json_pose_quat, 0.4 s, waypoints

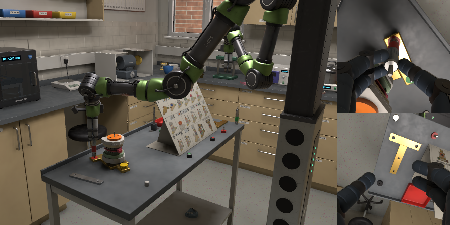R 388 -458 333, 0 0 -100, -42 91 0, 48, tips 0 -33 145, 12 32 147, -12 32 146. L 629 366 118, -1 4 -100, 66 -75 -4, 11, tips 0 14 145, 12 -15 146, -12 -14 147. Base. Camera -280 1204 590, 52 -81 -29, -84 -54 2
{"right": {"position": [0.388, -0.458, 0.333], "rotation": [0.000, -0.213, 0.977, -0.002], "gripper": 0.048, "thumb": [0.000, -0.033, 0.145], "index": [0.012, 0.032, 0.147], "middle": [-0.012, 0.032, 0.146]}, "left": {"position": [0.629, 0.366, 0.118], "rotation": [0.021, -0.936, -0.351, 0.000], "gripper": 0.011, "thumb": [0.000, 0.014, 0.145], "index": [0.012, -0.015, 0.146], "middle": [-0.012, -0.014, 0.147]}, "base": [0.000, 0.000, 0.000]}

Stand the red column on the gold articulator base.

{"right": {"position": [0.387, -0.458, 0.333], "rotation": [-0.002, -0.212, 0.977, -0.001], "gripper": 0.049, "thumb": [0.000, -0.034, 0.145], "middle": [-0.012, 0.032, 0.147]}, "left": {"position": [0.628, 0.365, 0.119], "rotation": [0.019, -0.936, -0.351, 0.008], "gripper": 0.000, "thumb": [0.000, 0.011, 0.144], "index": [0.012, -0.010, 0.145], "middle": [-0.012, -0.013, 0.146]}}
